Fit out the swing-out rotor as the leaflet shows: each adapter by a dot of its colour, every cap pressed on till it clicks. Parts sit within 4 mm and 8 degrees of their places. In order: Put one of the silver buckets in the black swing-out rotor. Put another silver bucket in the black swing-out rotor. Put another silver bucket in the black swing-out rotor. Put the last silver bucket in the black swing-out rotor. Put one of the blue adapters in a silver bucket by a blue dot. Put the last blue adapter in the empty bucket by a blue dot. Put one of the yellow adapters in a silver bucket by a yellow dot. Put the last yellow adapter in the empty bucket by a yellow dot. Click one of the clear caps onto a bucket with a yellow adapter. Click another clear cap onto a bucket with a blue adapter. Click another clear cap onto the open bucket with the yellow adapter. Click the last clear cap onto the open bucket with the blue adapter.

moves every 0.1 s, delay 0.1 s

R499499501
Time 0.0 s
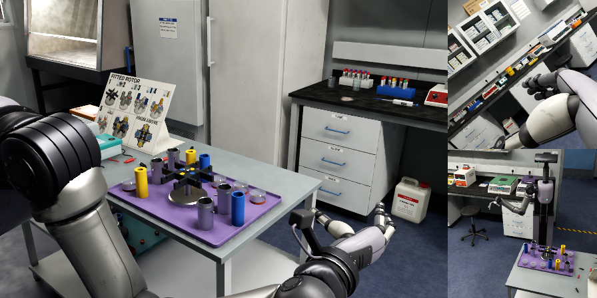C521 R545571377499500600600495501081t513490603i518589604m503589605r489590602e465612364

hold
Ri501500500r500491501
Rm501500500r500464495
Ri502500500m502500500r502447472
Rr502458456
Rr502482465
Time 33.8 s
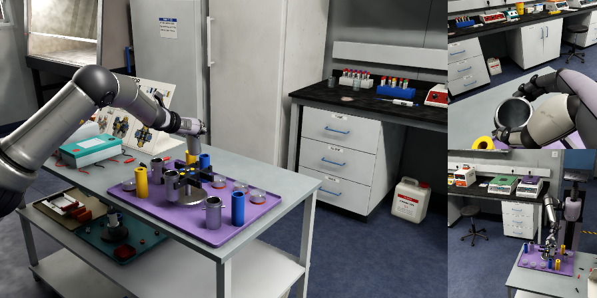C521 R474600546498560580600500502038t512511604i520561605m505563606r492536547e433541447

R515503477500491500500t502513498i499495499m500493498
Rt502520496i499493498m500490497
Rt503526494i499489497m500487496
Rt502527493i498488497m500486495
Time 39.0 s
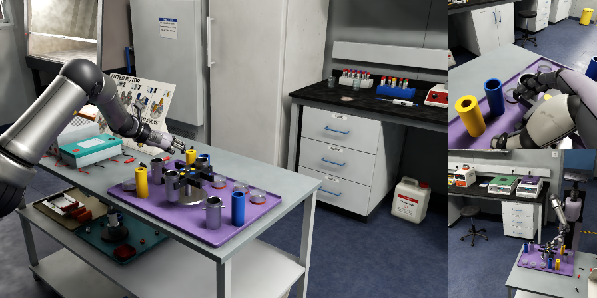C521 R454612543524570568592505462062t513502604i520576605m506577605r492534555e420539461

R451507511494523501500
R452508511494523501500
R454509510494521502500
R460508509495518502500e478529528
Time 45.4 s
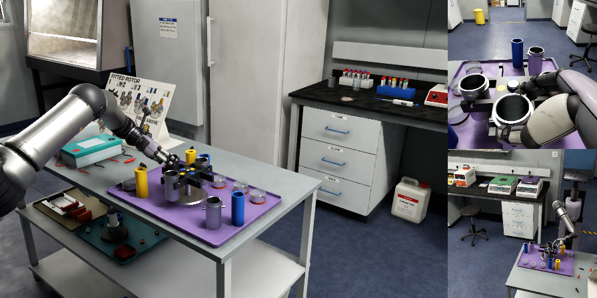C521 R456620535566568533543503410040t513513604i520566605m505566605r492536547e416557476

R499508500t502525494
R499505500t502526493
hold
hold
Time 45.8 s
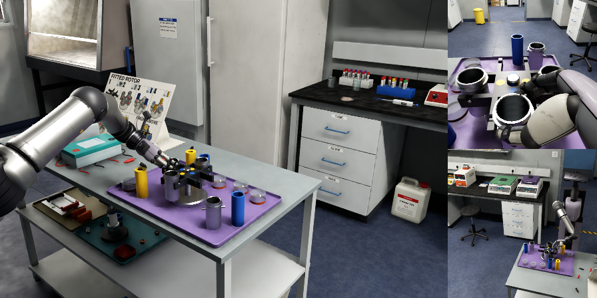C521 R456622535566568533543503410040t513513604i520566605m505566605r492536547e416558477

hold
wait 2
Rt501514498i499492499m500494499
Rt500499500i500499500m500499500
Rt500498500i500501500m500501500
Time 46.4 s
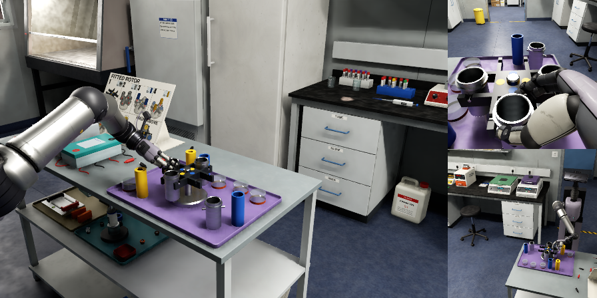C521 R456622535566568533543503410041t513513605i520566605m505566605r492536547e416558477

Rt500498500i500503500m500503500
Rt500498500i500504500m500504500
R499500499t500493500i499508500m500508500r500499502
Rt500495500i500506500m501508500r500498505
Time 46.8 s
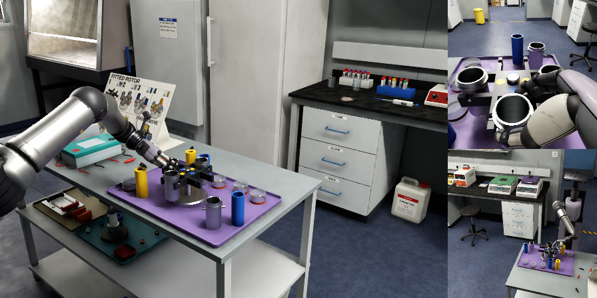C521 R456622535566568533543503410050t512508605i520571605m505570605r492536547e416558477

Ri500502500m501507500r500498505
R501494497500501500500t500496500i500503500m500510499r500499505
R503482492500503500500m500509499r500500504
R509474482500508500500m499508499r500500503
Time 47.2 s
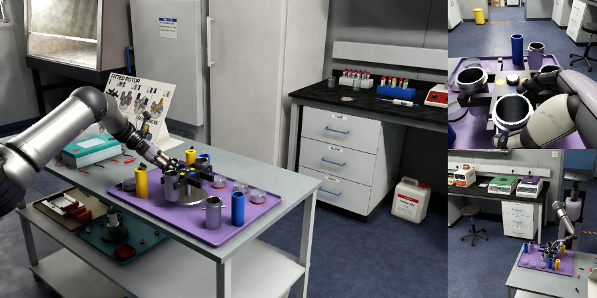C521 R456622535566568533543503410061t512503605i520575605m506577605r492534553e416558477

R516471468500514499500m500503500e507479485
R522477456500520499500m500496501
R526485449499523499500m500494501
R529493446499525499500
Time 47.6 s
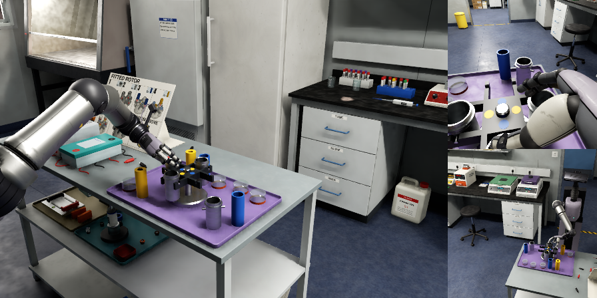C521 R462613523571567520525502403064t512502605i520577605m505579605r492534555e420552471

R530500444499526499500
R530505444499526499500m500499500
R529509445499525499500
R526512450498523499500
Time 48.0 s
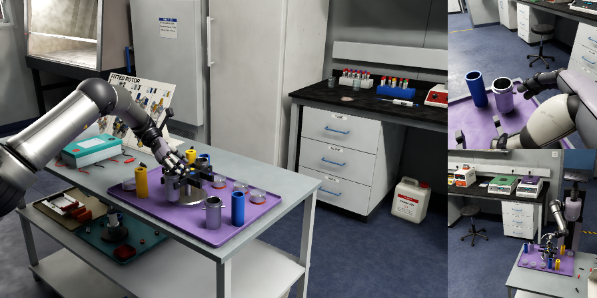C521 R472614505575567499498501400063t512502605i520577605m505577605r492534555e427551466

R522514458498519500500
R515513470499514500500
hold
R503504492
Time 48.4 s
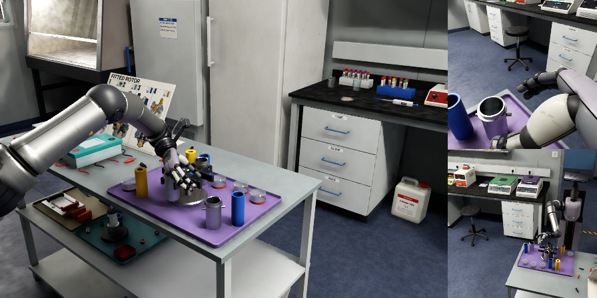C521 R478618493573566486481500402063t512502605i520577605m505577605r492534555e432554462

hold
hold
hold
hold
R509500494
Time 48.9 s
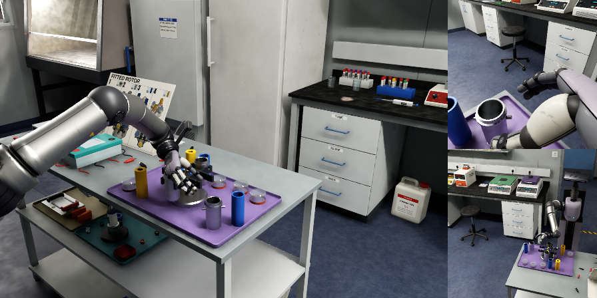C521 R479619492573566485480500402063t512502605i520577605m505577605r492534555e432554462

R519502489
R528507484
R529513483
R524521486
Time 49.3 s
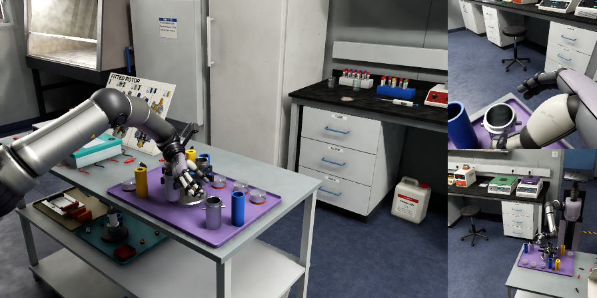C521 R486621489573567485480500402063t512502605i520577605m505577605r492534555e435556460

R516526490t500503500i500496500m500496500
R508525494t500511500i500488500m500488500
R503520497i500488500m500488500
R500512499t500510500i500490500m500493500
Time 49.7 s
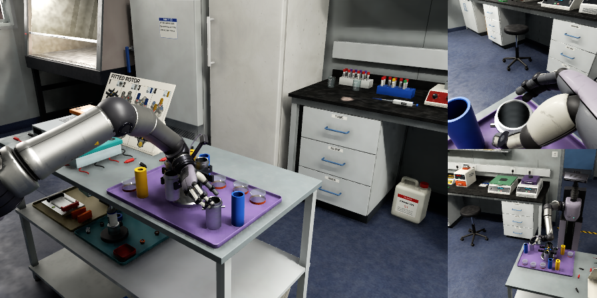C521 R490629486573566485480500402045t512509605i520567605m505568606r492534555e437561460

Rt500499500i500498500m500499500
Rt500514498i499494499m500492498r500500499
R500501500t502529493i498487497m499486496r500500497
Rt504540487i498480495m499481494
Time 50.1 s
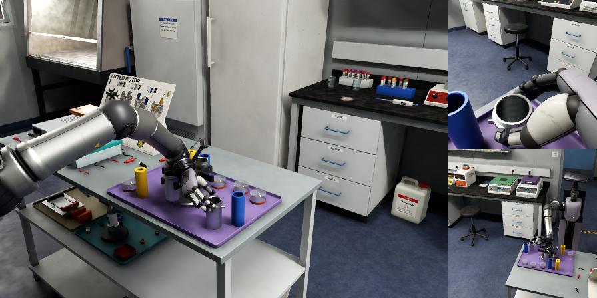C521 R490630486573566485480500402041t513512604i520565605m505565605r492534554e437562461

Rr500500498
Rt504540485i497476494m500479493r500500498
Rt503538486i497477494m500480493r500500498
R499499500t502533490i497482496m500483495r500500498
R499494500t501526494i498486497m500487497r500500498
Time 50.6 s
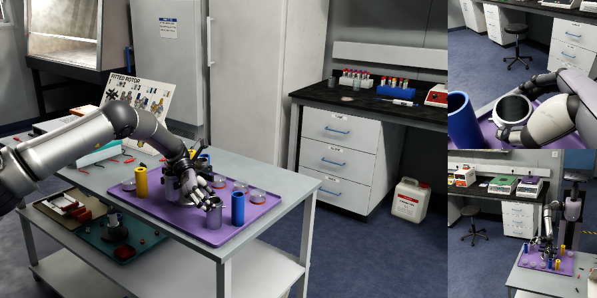C521 R490630486573566485480500402039t513512605i521564605m505564605r492534551e437562461

R499486501t501519496i498489498m501491498r500500498
R498470503500498500500t501513498i499492499m501493499r500501498
R496455507500495499500t501508499i499495499m501496499
R493445514500489499500t501509499i499494499
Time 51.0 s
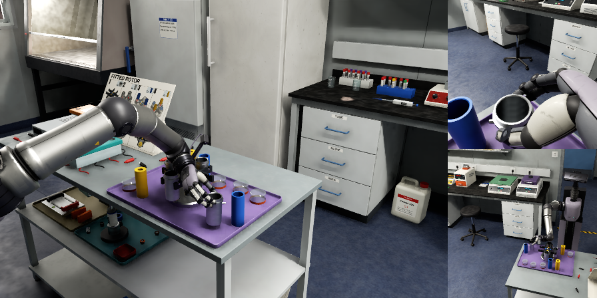C521 R491625487573567485481500402041t512511605i521564605m505565606r492535548e437560460

R490443522500483499500t501515498i498491499m500493498r500501500
R489450528500479500500t502524495i498487498m500489497
R488459531500477499500t504536489i498481495m500483494
R488470532500476499500t505541486i498479494m500481493
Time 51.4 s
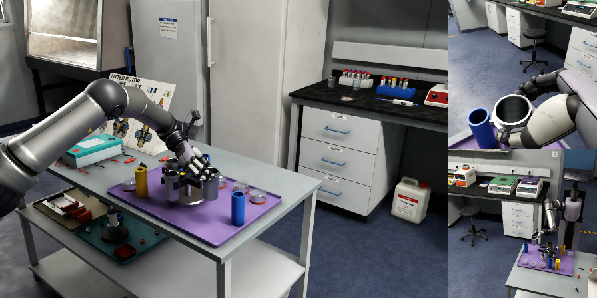C521 R488609494575566499498500400040t511511604i520564606m505564605r492536548e433549457

R487477533500475499500t505539487r500500499
R487485533500474500500t504536489i497480495m500483495
R488490533500475500500t504531491i497483496m500485496
R489496531500476499500t503525494i497487497m500488497r500501499
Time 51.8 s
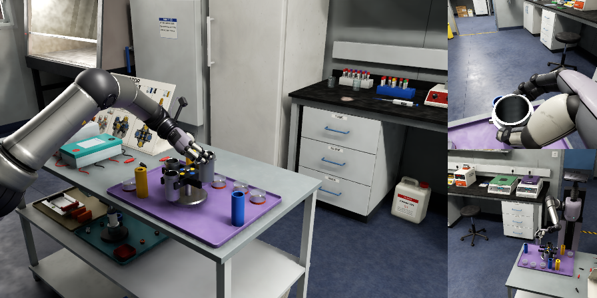C521 R485602505573566519525500403039t511512605i521563605m506564605r492536547e430543455

R490501528500478499500t503519497i498490498m500491498
R492502520500484499500t503514498i498492498m500493498
Rt503511499i498493499m500495499
Rt502511499
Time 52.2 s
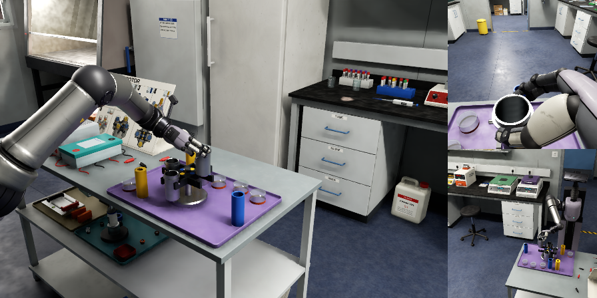C521 R482602514567565534546500411041t512510605i520563605m505564605r492537546e428542455

Rt502518497i498491498m500493498r500499501
Rt502528494i498486497m500488497
Rt503540487i498480495m500483494
Rt504541485i498479494m500482493
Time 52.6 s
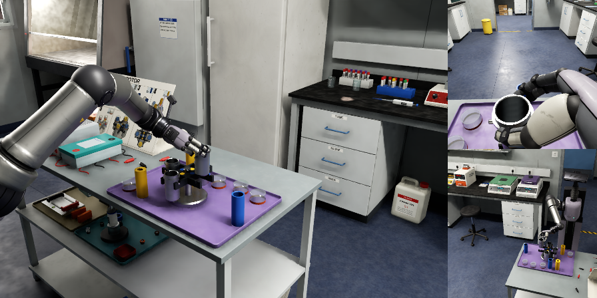C521 R482602514567565536547500412040t513511604i520563605m505563605r492536547e428541455

R499503499501500499500t504539486
R499506498502500497500t504536489i497480495m500483495
R499510498t503530492i497483496m500486496
R499512499t503524495i498487497m500489497r500501499
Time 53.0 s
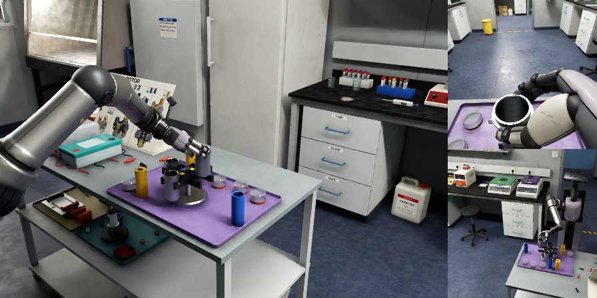C521 R482604514568564536547500412039t512512605i520563605m505564605r492536547e428542455

R498516499t502518497i498490498m500492498
R498520499t502514498i498492499m500494499
R499525500t501511499i499493499m501496499
R499528500t501513499m501495499
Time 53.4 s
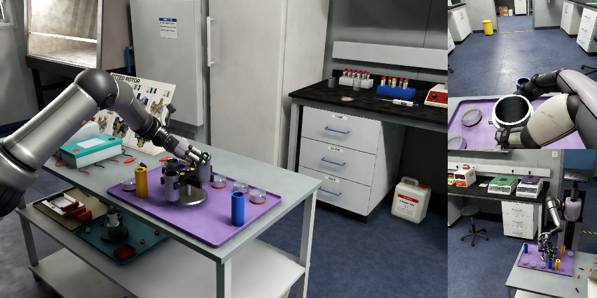C521 R482609514568563537547500412041t513511605i520564606m505564606r492537546e429544456

R499528500t502520497i499489498m500492498r500499501
R498525500t503529493i498485497m500487496
R498520500t503536489i497481495m500484494
R498515499t503534490m500484495
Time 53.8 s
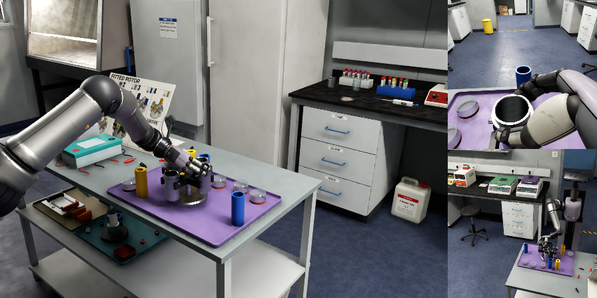C521 R482619514568563537547500412040t513512605i520563605m505564605r492536547e430549460

R499511499t503532491i498482495m500485495
R499508499t503529492i498484496m500487496
R499505499t502525494i498486497m500489497r500501499
Rt502521496i498489498m500491498
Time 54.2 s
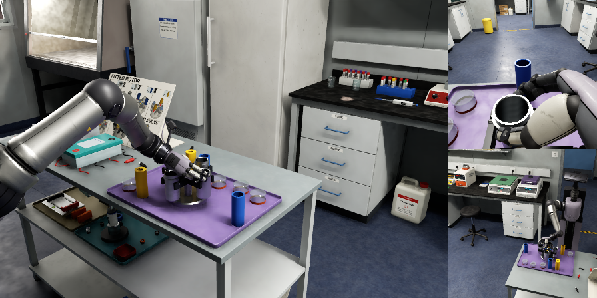C521 R482622514568563537547500412040t512511605i520563605m505563605r492536547e431550461

Rt502519497i498490498m500492498
Rt502517497i498491498m500493498
hold
R499499500t502521497i498489498m501492498
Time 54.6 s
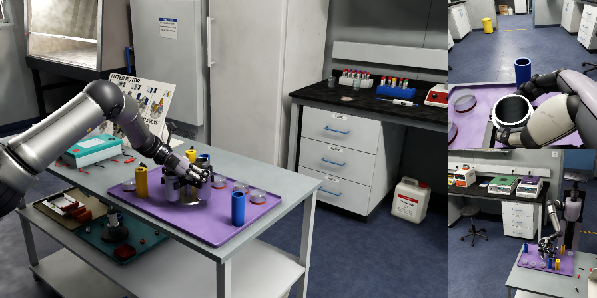C521 R482622514568563537547500412041t512510604i520563605m505564605r492537546e431551461

Rt502519497i499490498
Rt500506500i500497500m500497500
Rt500499500i500501500m500501500
Rt500498500i500502500m500502500
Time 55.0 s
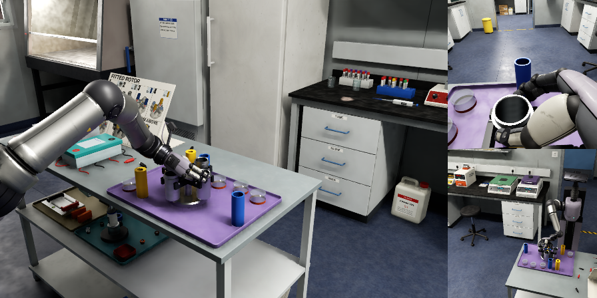C521 R482622514568563537547500412042t512510605i520564605m505564606r492537546e431551461

Rt500497500i499504500m500504500
Rt500496500i499504500m500504500
Rt500496500i500507500m500508500r500499504
Rt500499500m500506500
Rm500503500r500499504
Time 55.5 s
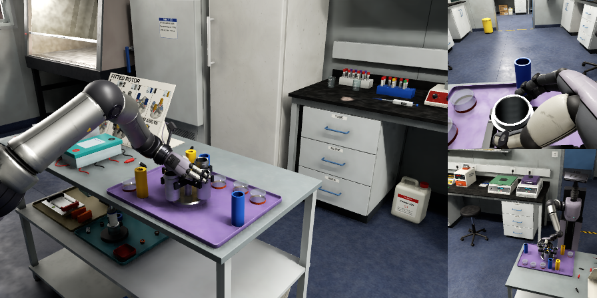C521 R482622514568563537547500412054t512505605i520571605m505571606r492536548e431551461

Rr500499504
R499498500r500499504
R500491498r500499504
R502483494500498499500t501503500i500498500m500498500
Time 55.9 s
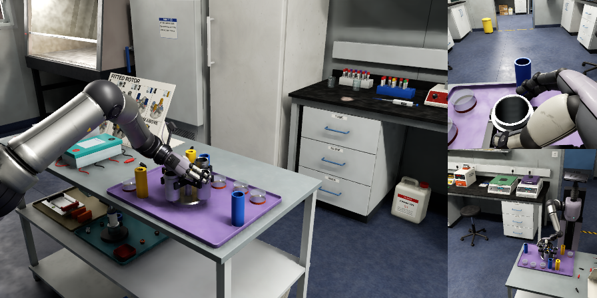C521 R482622514568563537547500412055t512505605i520573605m505573606r492535553e431551461

R508478480500493500500t501509500i499496500m500495499r500500501
R515478464500487500500t500502500i500498500m500498500
R522482448500482500500t500510499i500495500m500495499r500500499
R525487439499479501500t500498500i500501500m500501500r500499500e512471426
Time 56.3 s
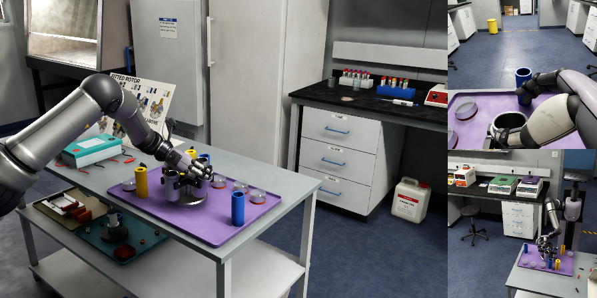C521 R485616507565563542554500416047t513510605i520570605m505570605r492534555e433543449

R525493436499477501500t500497500
R524498438499477501500r500500501
R519503447499481501500
R514507459500485501500
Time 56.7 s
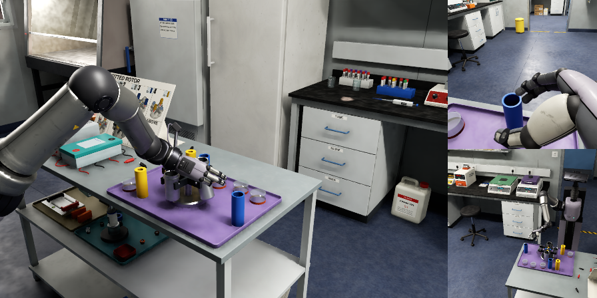C521 R493613490555563555571499430049t513509605i520570605m505570605r492533555e436538430

R508507476500491501500
R503504488
hold
hold
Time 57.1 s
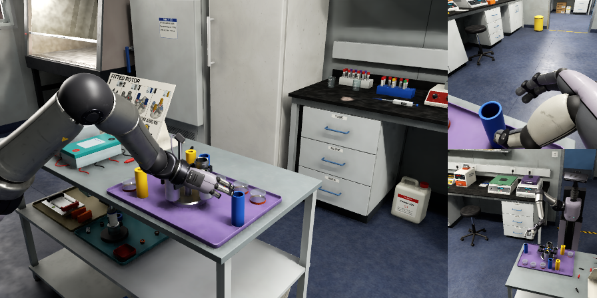C521 R496616480546564562580500440050t513508605i520571605m505570605r492534556e438538416

hold
hold
hold
hold
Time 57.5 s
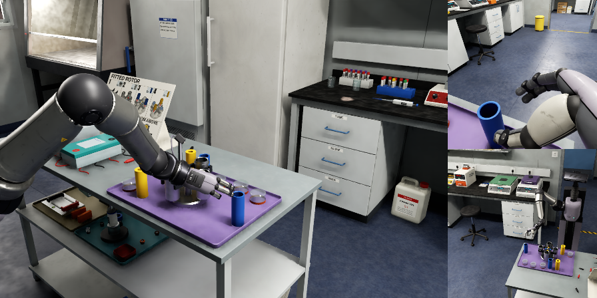C521 R496616480546564562580500440050t513508605i520571605m505570605r492534556e438538416

R501499502
R509500508
R518502514
R525507520
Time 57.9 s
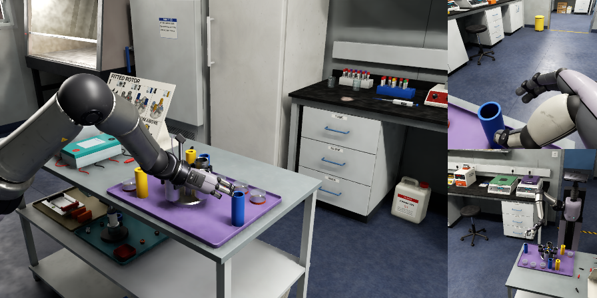C521 R498616481546564561580500440050t513508605i520571605m505570605r492534556e438539418

R527513522
R522520518
R516525513t500505500i500496500m500496500
R508524506i500489500m500490500
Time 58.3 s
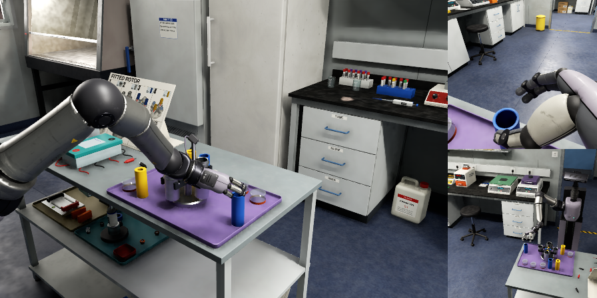C521 R506620487546564561580500440050t513508605i520571605m505570605r492534556e442545426

R504520503t500505500m500495500
R500513501t500504500i500495500m500495500
Rt500504500i500498500m500497500
Rt500504500
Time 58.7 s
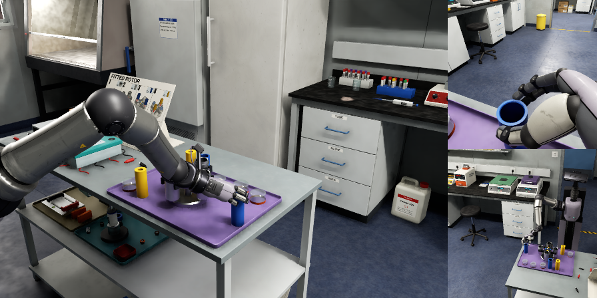C521 R507627488546564561580500440035t513514605i520561606m505562605r492534556e444548428

Rt500501500m500499500
R499499500t501514497i499491498m500493498r500500498
Rt502528492i499485496m500487495
Rt502530490i498484495m500486494r500500497
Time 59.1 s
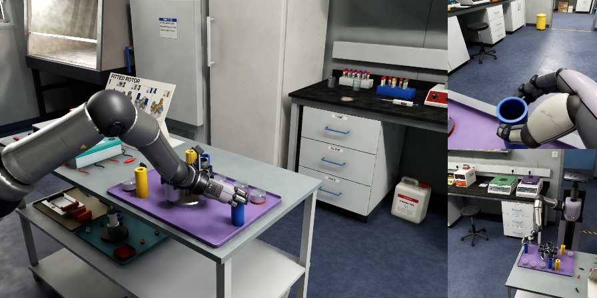C521 R507627488546564562580500440032t513516605i520560605m505561605r492534555e444548428

Rt502527492i498485496m500487496
Rt502522494i499487497m499489497r500500498
Rt501518496i499490498m499491498r500500498
R499496500t501513497i499492498m500494498r500500498
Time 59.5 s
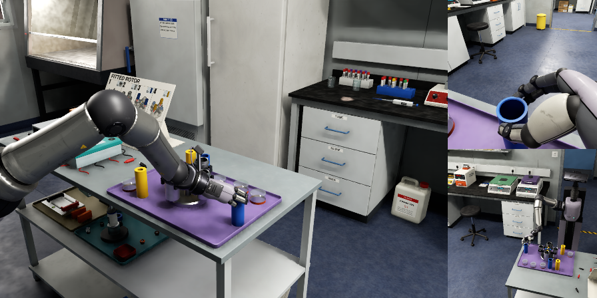C521 R507627488546564561580500440030t513517604i520559605m505559605r492534552e444548428

R499490500t501510498i499494499m500495499r500500498
R498479502500499500500t500507499i500495499m500497499r500500498
R496465503500498500500t500506499i500496499r500501498
R492453507499495500500t501505499m500498499
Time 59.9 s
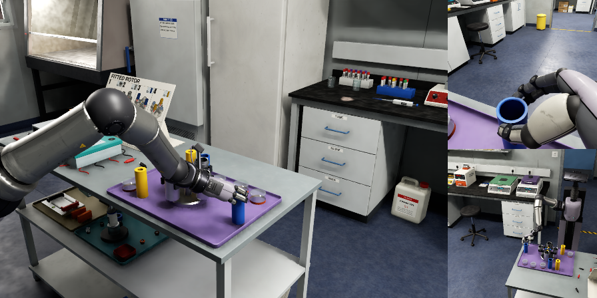C521 R507624489546564562580501440032t512515605i520560605m505560605r492534549e442545427

R487444512499492500500r500501500
R480442519498488501500t501510498i499495499m500496499
R474444526498484501500t501516498i499493499m500494499
R468452532497481501500t502521496i499490498m500491498r500501499
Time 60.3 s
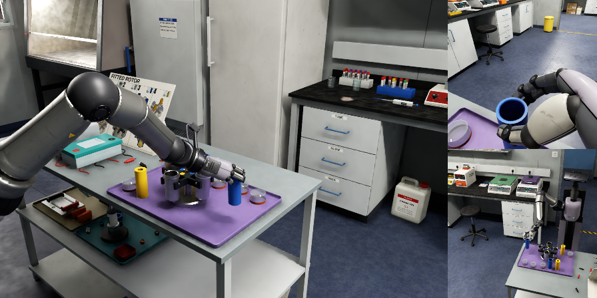C521 R504609492541565564584500446032t513515604i520559605m505560605r492535549e437538424

R465461536497479501500t502521495m500491497
R463472537497478501500t502516497i499491498m500492498r500501498e485487499
R463481538497477501500t501512498i499493499m500494498
R466490534497479501500t501508499i499494499m500496499
